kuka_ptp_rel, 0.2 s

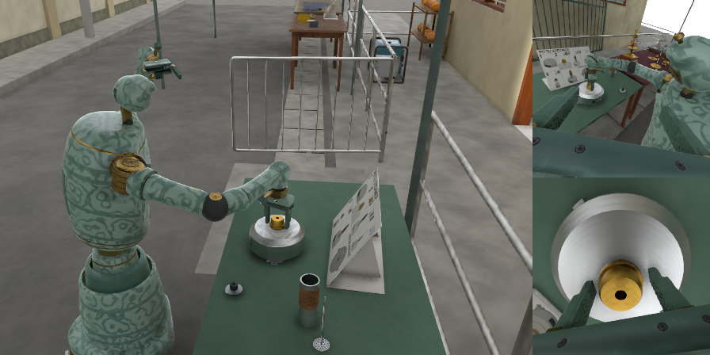R joints 90 40 -73 76 -142 117 130, 614 -284 103, 0 0 -100, -70 71 0, 72. L joints 39 83 40 123 -50 84 142, 293 248 533, 24 -94 -24, -97 -24 -2, 110. Torso joints 208. Base. Camera 157 -1676 1048, 25 85 -46, 96 -28 0

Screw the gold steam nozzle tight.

R: PTP_REL {A1 2.29, A2 0.52, A3 -3.86, A4 0.07, A5 3.70, A6 -2.66, A7 -21.41}
